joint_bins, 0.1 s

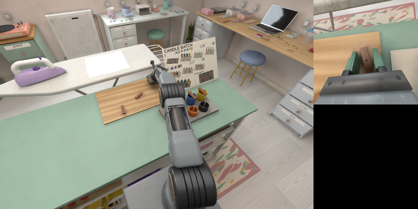R joints 19 72 44 28 30 138, 773 -198 30, 64 3 -77, 5 -100 0, 35. Torso joints 461. Base. Head -26 48. Camera 11 132 687, 60 -29 -74, -44 -90 0

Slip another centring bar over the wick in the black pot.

128 128 128 128 128 128 23 128 128 128 128 128 128
